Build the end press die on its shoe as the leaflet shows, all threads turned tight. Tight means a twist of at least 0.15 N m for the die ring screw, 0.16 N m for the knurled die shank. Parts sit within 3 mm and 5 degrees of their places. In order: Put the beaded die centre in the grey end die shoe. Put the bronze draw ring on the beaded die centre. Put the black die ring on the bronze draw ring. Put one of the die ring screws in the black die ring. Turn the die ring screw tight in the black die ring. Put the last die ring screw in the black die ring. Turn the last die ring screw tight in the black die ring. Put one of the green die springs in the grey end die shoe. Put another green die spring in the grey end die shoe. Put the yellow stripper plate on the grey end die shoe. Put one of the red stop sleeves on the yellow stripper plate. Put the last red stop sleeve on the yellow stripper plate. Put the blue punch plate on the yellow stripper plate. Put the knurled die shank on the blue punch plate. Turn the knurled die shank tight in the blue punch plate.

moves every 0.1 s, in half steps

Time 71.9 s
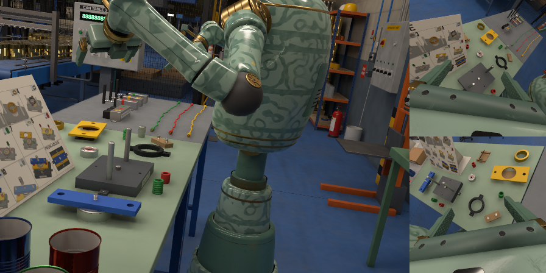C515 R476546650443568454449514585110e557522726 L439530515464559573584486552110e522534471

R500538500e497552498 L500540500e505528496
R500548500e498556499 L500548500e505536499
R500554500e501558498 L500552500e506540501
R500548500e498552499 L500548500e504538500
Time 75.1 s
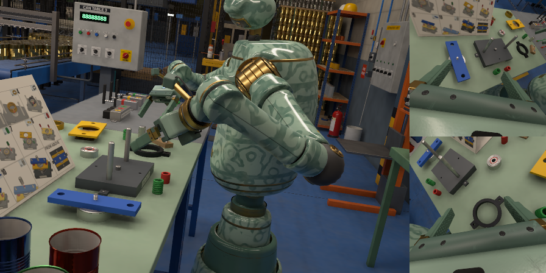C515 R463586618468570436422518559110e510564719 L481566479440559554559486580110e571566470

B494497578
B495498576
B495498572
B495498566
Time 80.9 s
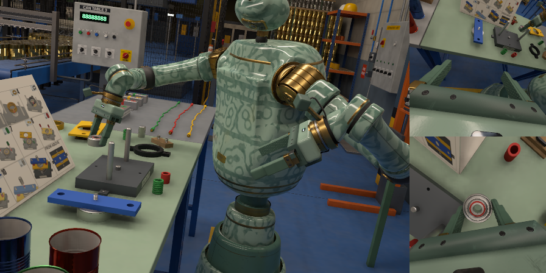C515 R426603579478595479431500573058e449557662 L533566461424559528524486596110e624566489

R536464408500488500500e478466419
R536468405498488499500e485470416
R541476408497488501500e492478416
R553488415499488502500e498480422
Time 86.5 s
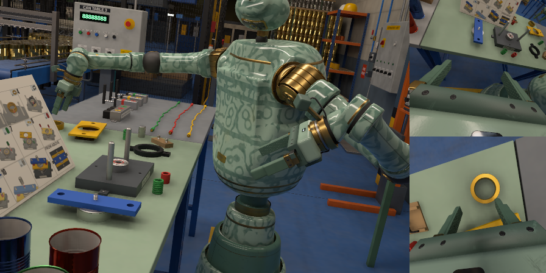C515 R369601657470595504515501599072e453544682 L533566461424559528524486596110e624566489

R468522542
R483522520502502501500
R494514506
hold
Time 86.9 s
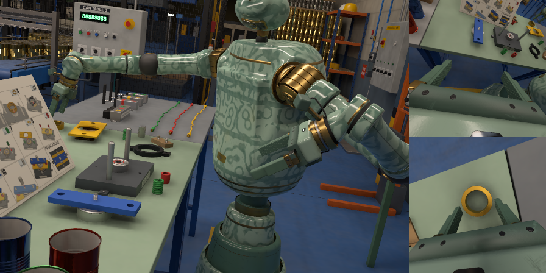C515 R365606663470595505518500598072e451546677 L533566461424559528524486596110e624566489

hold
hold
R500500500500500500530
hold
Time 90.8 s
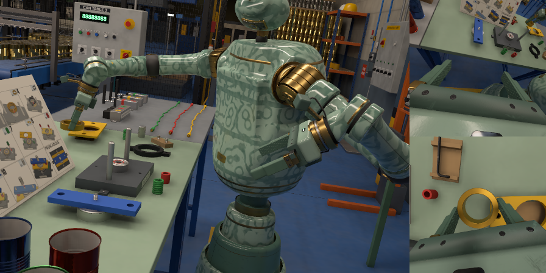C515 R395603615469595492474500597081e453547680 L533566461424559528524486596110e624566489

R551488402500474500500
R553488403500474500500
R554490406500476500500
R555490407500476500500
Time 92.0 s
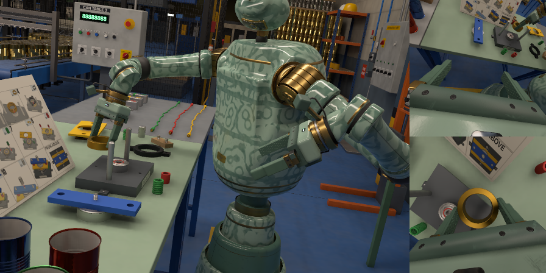C515 R435598557479595478426499568081e445547642 L533566461424559528524486596110e624566489

R569502434497482501500
R561510448500488500500
R541516466500494500500
R523518481
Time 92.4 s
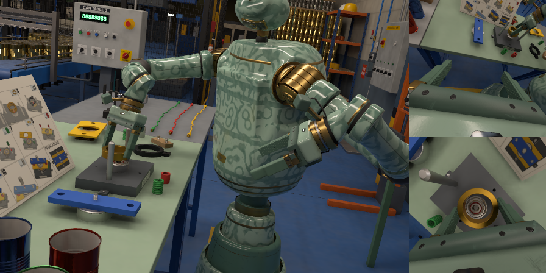C515 R447600545481595476420499560081e446549631 L533566461424559528524486596110e624566489

R509510493
hold
R501496503
hold
hold
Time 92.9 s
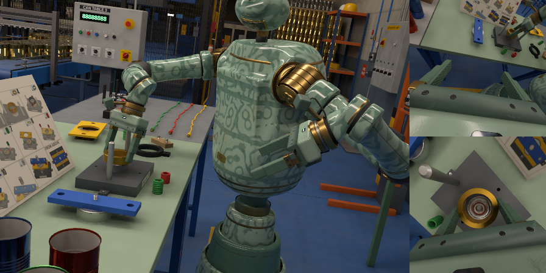C515 R448602544481595475420500560081e447550630 L533566461424559528524486596110e624566489

R503500507500498500500
R507502511501496498500
R507508509
R503514502
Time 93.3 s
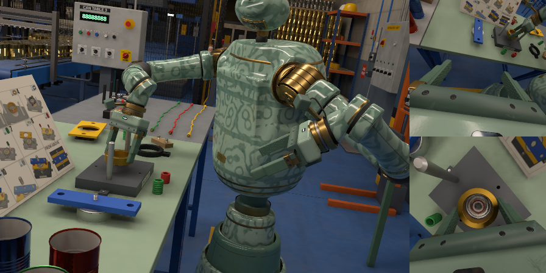C515 R449604546482595475419500558081e447551631 L533566461424559528524486596110e624566489

R502520501
R502522501
R502520501
R502514501
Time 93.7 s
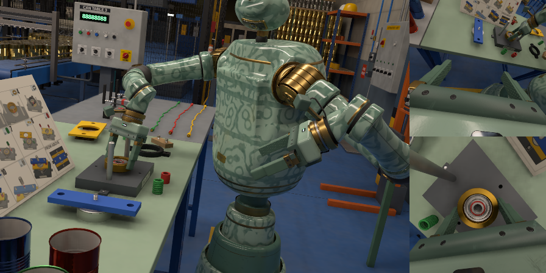C515 R449609546482595475419500559081e447554631 L533566461424559528524486596110e624566489

R502508501
hold
hold
R499500502500500500514
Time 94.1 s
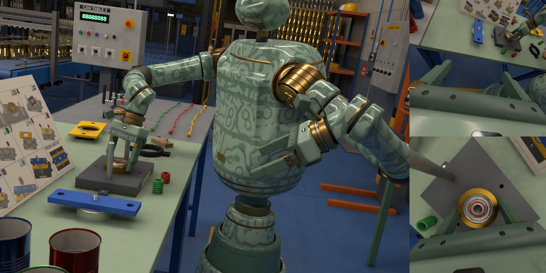C515 R449610546482595475419500558081e448554631 L533566461424559528524486596110e624566489

hold
hold
hold
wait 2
R506480506500500500515
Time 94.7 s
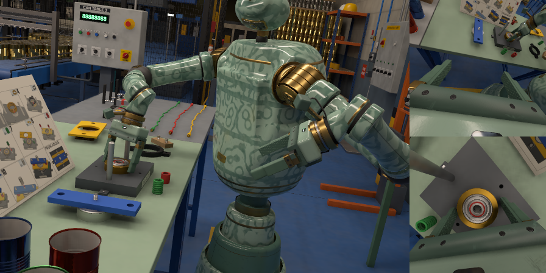C515 R449610546482595475419500558095e448555631 L533566461424559528524486596110e624566489

R510456511500498500500
R512438514500482500500
R511430521500462500500
R512426535499446502500
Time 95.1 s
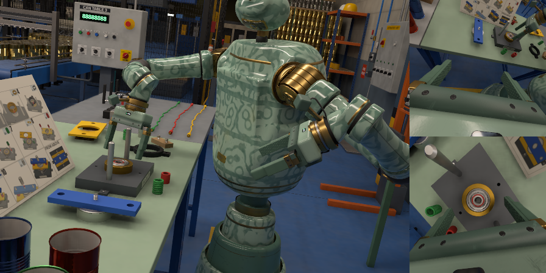C515 R451598549486595473412500547110e445547635 L533566461424559528524486596110e624566489

R514428550499438502500
R516442568500434500500
R515460581498434499500
R514480590499434497500
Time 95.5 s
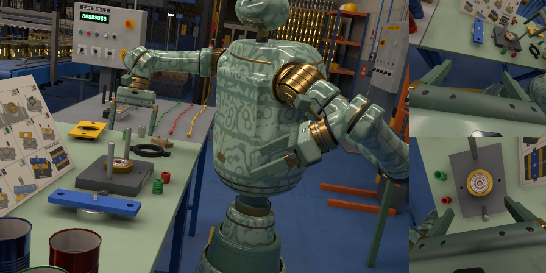C515 R454587560497595468400499507110e444540652 L533566461424559528524486596110e624566489

R512494593501434498500
R511504595500434500500
R510512597500434500500
R509520598501432498500
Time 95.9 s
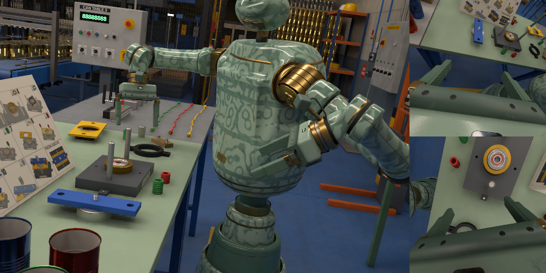C515 R457586582514595471411499454110e448538671 L533566461424559528524486596110e624566489

R508526596501432498500
R505530594501434498500
R502534594501434498500
R500540593501434498500
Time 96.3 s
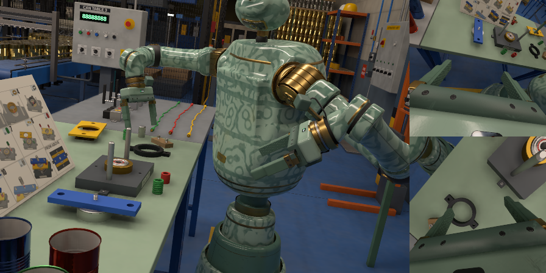C515 R458592602527594481444499417110e454537685 L533566461424559528524486596110e624566489

R501546589501434498500
R501552573501442498500
R504556556501452498500
R507548532503472499500
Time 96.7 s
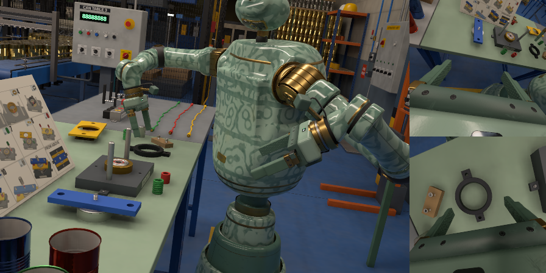C515 R458603618534594493483499401110e458538691 L533566461424559528524486596110e624566489

R506534513
R505518503
R502506501
hold
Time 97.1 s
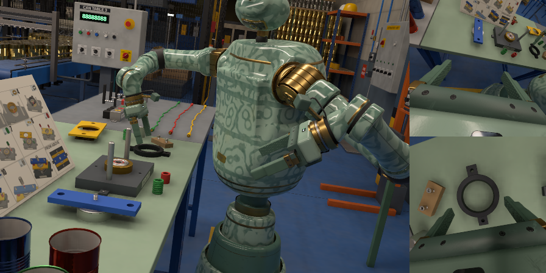C515 R459608620534594495487500401110e458540691 L533566461424559528524486596110e624566489

hold
R498518499
R497538498
R501542498
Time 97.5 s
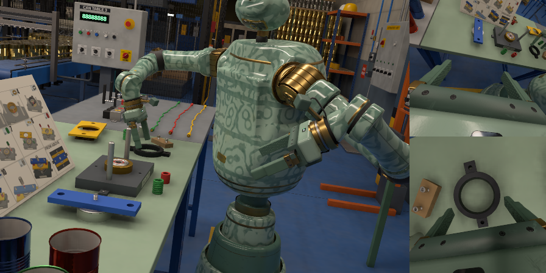C515 R459613619534594496487500401110e458541690 L533566461424559528524486596110e624566489

R505536499
R514524499
R523512497
R525504496
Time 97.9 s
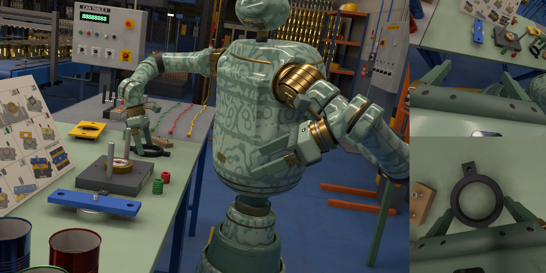C515 R462617619534594496487500401110e458544689 L533566461424559528524486596110e624566489

R523502497
R512500500
R504500500
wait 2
R502498501500500500460
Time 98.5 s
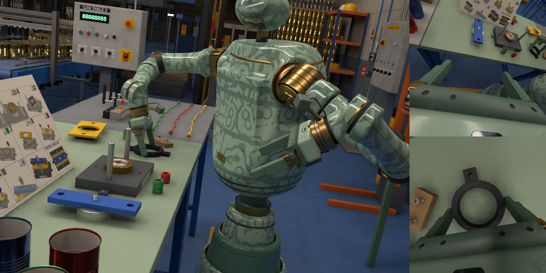C515 R464618618534594495487500401110e458545689 L533566461424559528524486596110e624566489

R502498501500500500460
R500500500500500500460
R500500500500500500490
R500500500500500500490
R500500500500500500490
R500490500
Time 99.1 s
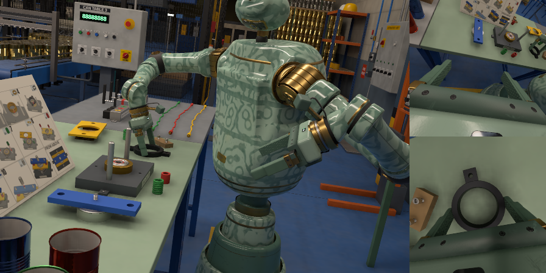C515 R464617618534594495487500401108e458544690 L533566461424559528524486596110e624566489

R499472497
R493460489500506500500
R482466475500518500500
R470474461500536500500
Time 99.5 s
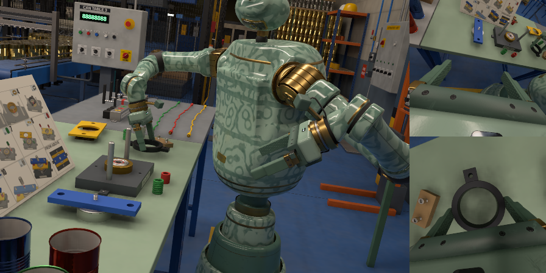C515 R463612616533594494481500402108e457543689 L534566461424559528524486596110e624566489

R456480448500550500500
R449484442498558499500
R445484439498562499500
R443482440499564502500
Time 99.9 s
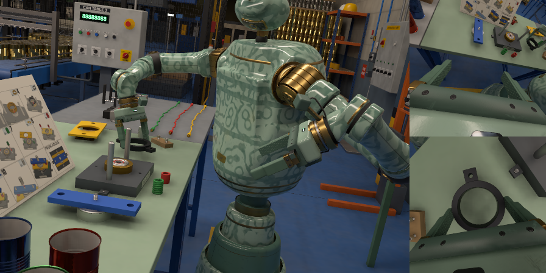C515 R452609604529594481443501418108e454545684 L533566461424559528524486596110e624566489

R443480440499564502500
R444476441500564500500
R443474443500562500500
R443470443499562502500
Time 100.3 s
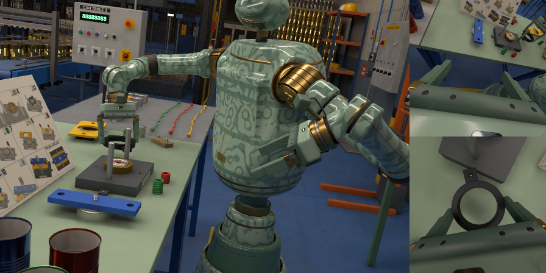C515 R441606593518594471414501449108e451546677 L533566461424559528524486596110e624566489

R446468442499564502500
R448466443499564502500
R450464443499564502500
R453462442499564502500
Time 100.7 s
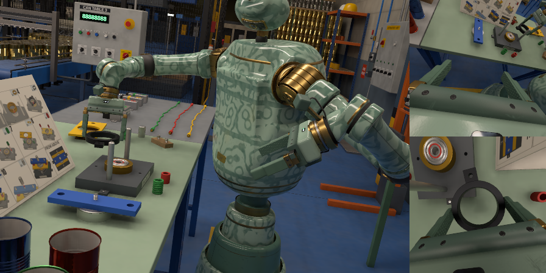C515 R428599579501594467400501500108e448546667 L533566461424559528524486596110e624566489

R456460441499564502500
R462458438499562502500
R471458436499562502500
R486458434499564502500
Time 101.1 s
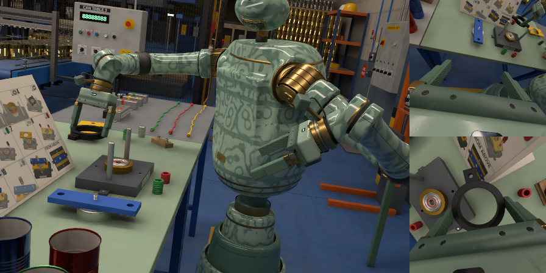C515 R420592566485594470411501546108e444544653 L533566461424559528524486596110e624566489

R505464433499564502500
R527474439499562502500
R545486448499562502500
R558500458499562502500e507482430
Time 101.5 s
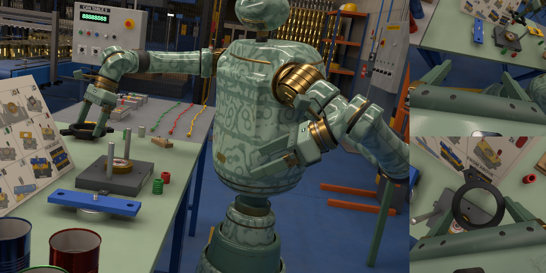C515 R423588554474594479438500578108e444540636 L533566461424559528524486596110e624566489

R566510467500562500500e509470433
R569520478500562500500e513472435
R569526485500564500500e518480439
R563532491498558499500e519490441
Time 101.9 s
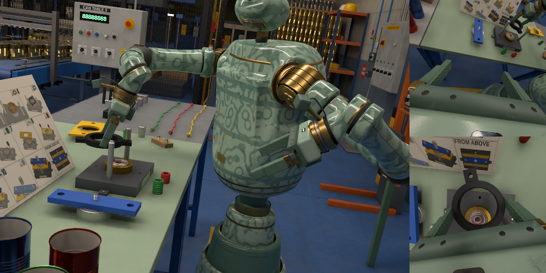C515 R437592548467594494481499598108e447536621 L533566461424559528524486596110e624566489

R557536494498546499500e517498452
R546538497500530500500e513508466
R529530499e510508480
R514518499e504504493
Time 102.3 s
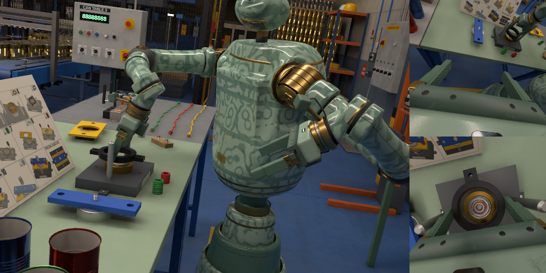C515 R448601546467594504511500599108e450537614 L533566461424559528524486596110e624566489

Re501500498
hold
R502494501
hold
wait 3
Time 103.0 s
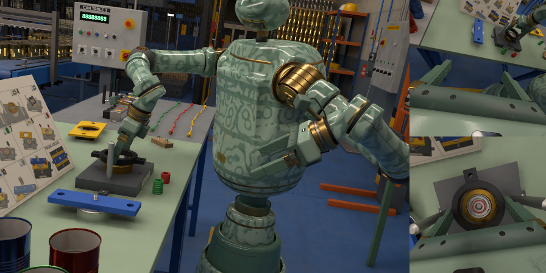C515 R449602546467594504510500599108e450537614 L533566461424559528524486596110e624566489

R502494501499502502500
hold
hold
hold
R503504502
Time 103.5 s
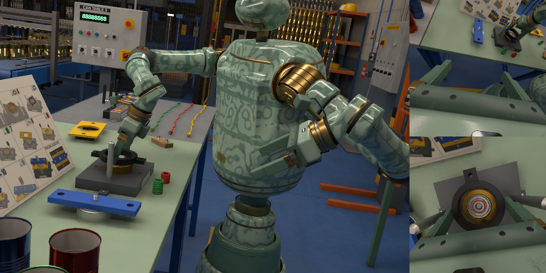C515 R449602546466594504511500599108e450537614 L533566461424559528524486596110e624566489

R503514502501498498500
R503520502
R502522501
R502524501e502510497
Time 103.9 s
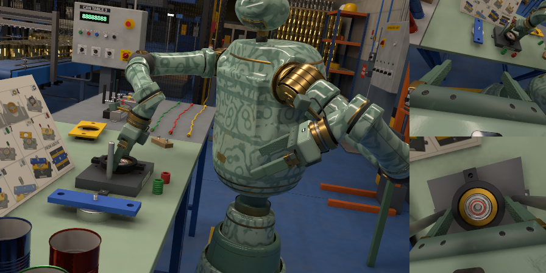C515 R449608546467594504510500599108e450540614 L533566461424559528524486596110e624566489

R502520501e502504497
R502510501e502500497
Re501498498
hold
hold
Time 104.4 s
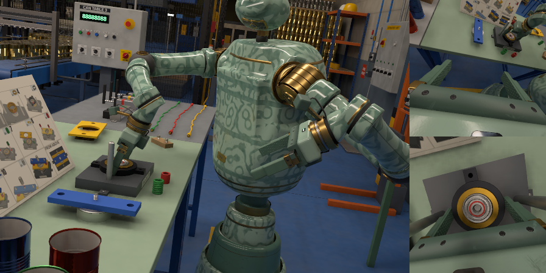C515 R449610546467594504510500599108e451541613 L533566461424559528524486596110e624566489

R501502503500500500510
hold
hold
R500500500
